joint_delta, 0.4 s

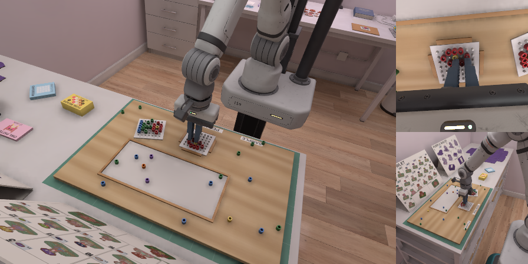R joints 11 22 121 0 37 -15, 489 -86 41, -1 0 -100, 7 -100 0, 9. Torso joints 410. Camera 944 99 528, -68 -26 -69, -43 90 8

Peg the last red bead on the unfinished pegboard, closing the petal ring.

R499501501500499501515
